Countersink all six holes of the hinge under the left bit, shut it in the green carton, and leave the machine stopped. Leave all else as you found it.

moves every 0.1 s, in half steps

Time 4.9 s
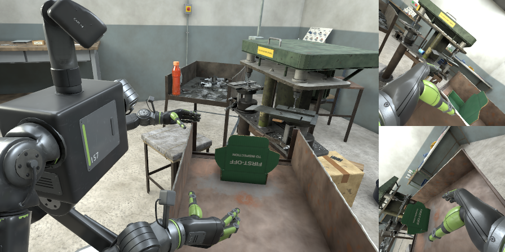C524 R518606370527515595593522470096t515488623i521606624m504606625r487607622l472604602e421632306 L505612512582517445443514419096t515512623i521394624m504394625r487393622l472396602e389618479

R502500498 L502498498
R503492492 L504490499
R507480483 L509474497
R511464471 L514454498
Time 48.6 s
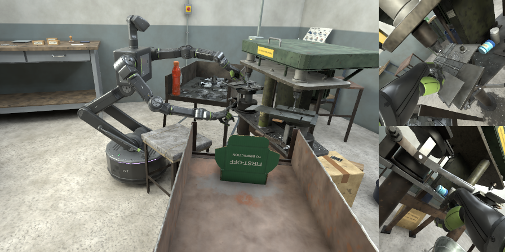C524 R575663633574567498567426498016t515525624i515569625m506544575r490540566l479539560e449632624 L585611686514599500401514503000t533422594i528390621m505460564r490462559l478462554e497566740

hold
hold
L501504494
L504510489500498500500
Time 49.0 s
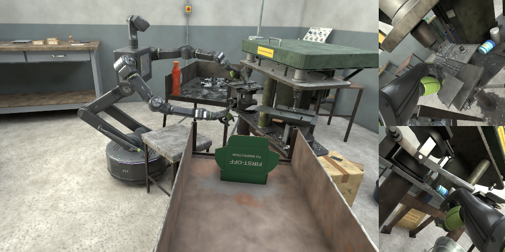C524 R575663633574567498567426498016t515525624i515569625m506544575r490540566l479539560e449632624 L585612686514599499401514503000t533422594i528390621m505460564r490462559l478462554e497567739

L502512488
L499510496i500501501
L498510500
L498512502
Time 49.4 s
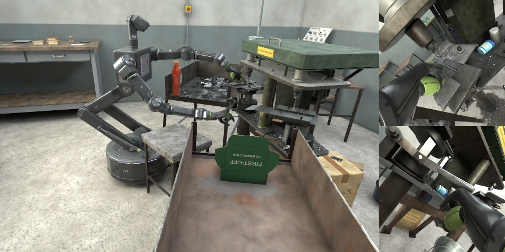C524 R574663633574567498567426498016t515525624i515569625m506544575r490540566l479539560e449632624 L586614684515599499401515502000t533422594i528389621m505460564r490462559l478462554e496568736

L498512502
hold
Li501503501
hold
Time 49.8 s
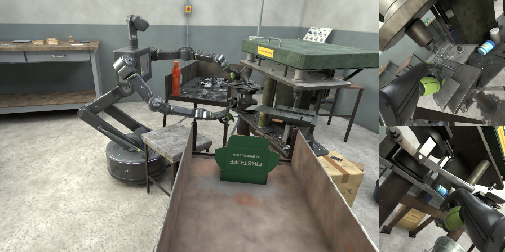C524 R574663633574567498567426498016t515525624i515569625m506544575r490540566l479539560e449631625 L586614684516599499401516502000t533422594i528389621m505460564r490462559l478462554e496569736

Li501503501
Li501503501
hold
R500496500 Li501503501
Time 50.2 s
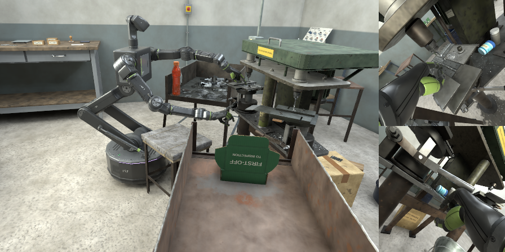C524 R574663633574567498567426498016t515525624i515569625m506544575r490540566l479539560e449631624 L586614684516599499401516501000t533422594i529389621m505460564r490462559l478462554e496569737

R504490499 L496504501i501504502
R507484497 L496502501
R507478497500498500500 L496500501
R506474499e505492493 Li500503501
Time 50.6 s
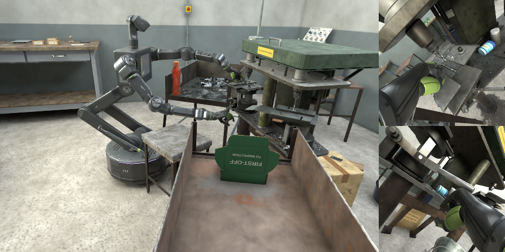C524 R575663633574567499567426499016t515525624i515569625m506544575r490540566l479539560e449632624 L587613684515599499401515501000t533422594i529392622m505460564r490462559l478462554e496568736

R506470499e507490493 L491500503
R507468497e509490497 Li501501500
Re510490500
Li501501500
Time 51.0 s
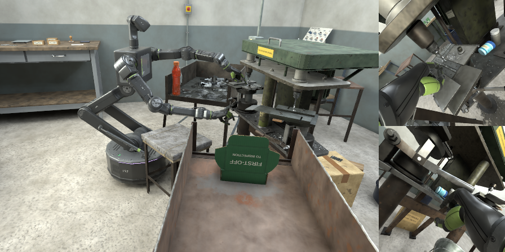C524 R575661633575567499567425499016t515525624i515569625m506544575r490540566l479539560e448632623 L587613684515599499401515501000t533422594i529391621m505460564r490462559l478462554e496568737

L488504500e498500489
L482504497
L480504497
L480504497
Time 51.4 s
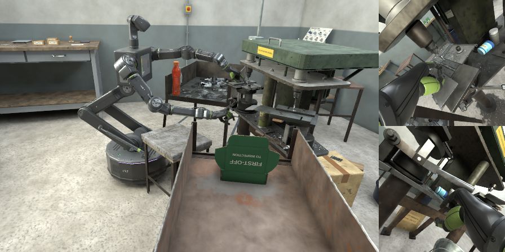C524 R575661633575566499566425499016t515525624i515569625m506544575r490540566l479539560e448631623 L585613683515599500401515501000t533422594i528387620m505460564r490462559l478462554e496566738

Li502504502
hold
Li502505503
Li501507503
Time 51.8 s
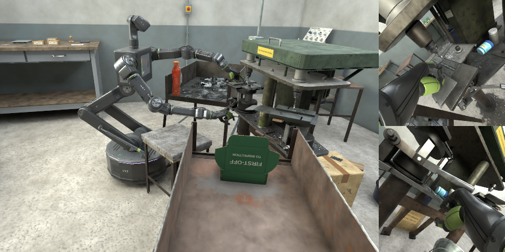C524 R575661633575567499567425499016t515525624i515569625m506544575r490540566l479539560e448631623 L584613683515599500401515501000t533422594i529387620m505460564r490462559l478462554e497566739

hold
Li501508503
hold
Li501508503
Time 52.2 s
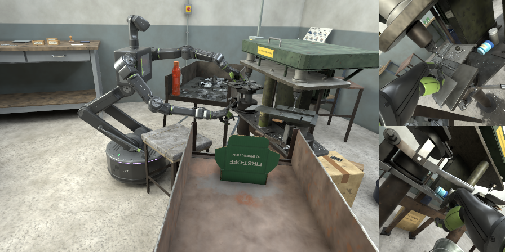C524 R575661633575567499567425499016t515525624i515569625m506544575r490540566l479539560e448631623 L584613683515599500401515501000t533422594i529388621m505460564r490462559l478462554e497566739

hold
L492504501i501509502
hold
Li501508502
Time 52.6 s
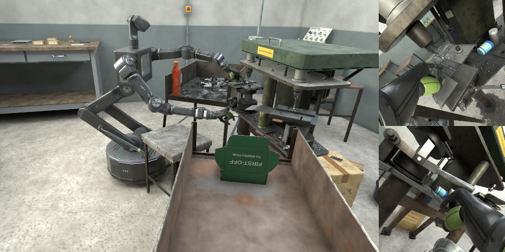C524 R575661633575567499567425499016t515525624i515569625m506544575r490540566l479539560e448631623 L585613683515599500401515501000t533422594i529390621m505460564r490462559l478462554e497566739

Li501508503
hold
hold
Li500508503
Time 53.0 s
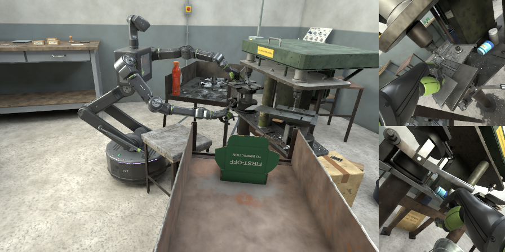C524 R575661633575567499567425499016t515525624i515569625m506544575r490540566l479539560e448631623 L584613683515599500401515501000t533422594i530390621m505460564r490462559l478462554e497566739

hold
hold
hold
hold
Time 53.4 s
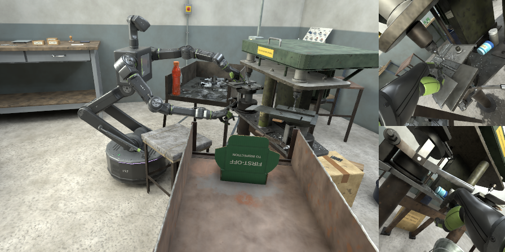C524 R575661633575567499567425499016t515525624i515569625m506544575r490540566l479539560e448631623 L584613683515599500401515501000t533422594i529390621m505460564r490462559l478462554e497566739

Li500508502
hold
Li499508502
hold
